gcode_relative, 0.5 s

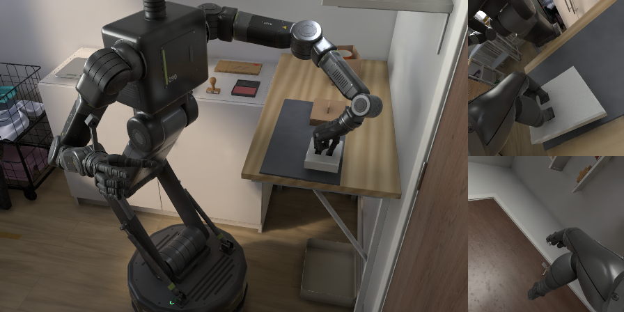R 321 -433 333, 94 32 10, 26 -89 38, 96, tips 15 -12 123, 21 106 124, 4 106 125, -13 107 122, -28 104 102. L 481 192 67, 0 0 -100, 94 34 0, 2, tips 15 -35 124, 16 -59 125, 7 -44 64, -10 -41 57, -21 -40 52. Base. Camera 925 -927 928, -47 65 -60, 82 57 -1

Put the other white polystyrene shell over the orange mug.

T1 G91 G1 X-0.1 Y0.2 Z0.1
T2 G91 G1 X-21.9 Y64.7 Z20.9 A0.3 B0.4 C13.3 S0.0
T2 M100 (middle) 0.0 -1.0 -0.7
T2 M100 (ring) -0.9 -0.8 -0.7
T2 M100 (little) -0.3 -0.9 -0.8
